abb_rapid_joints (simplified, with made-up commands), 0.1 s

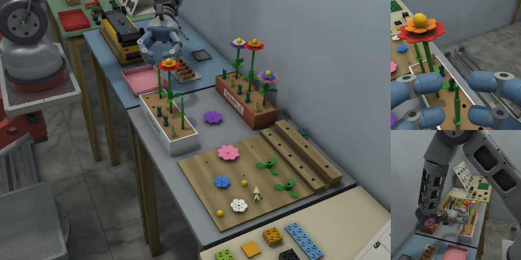R joints -2 35 126 -52 76 -106, 605 -179 179, -45 -78 -43, -86 50 0, 21, tips 18 -18 131, 18 19 131, -18 19 130, -18 -19 130. Torso joints 408. Base. Camera 282 -1105 734, 33 69 -64, 90 -43 0
MoveAbsJ [-2.2,35.4,125.9,-52.0,75.5,-106.3], v10, fine, tool0;
g_MoveTo 21.0;
Set_thumb [18.2,-18.5,130.6];
Set_index [18.4,18.6,130.7];
Set_middle [-18.4,18.8,130.4];
Set_ring [-18.4,-18.6,130.3];
Set_torso [407.7];
Set_base [0.0,0.0,0.0];

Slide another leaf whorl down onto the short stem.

MoveAbsJ [-0.4,32.4,122.6,-48.7,76.9,-111.1], v150, fine, tool0;
g_MoveTo 21.6;
Set_thumb [18.2,-18.8,130.6];
Set_index [18.4,19.1,130.6];
Set_middle [-18.4,19.3,130.3];
Set_ring [-18.4,-18.9,130.2];
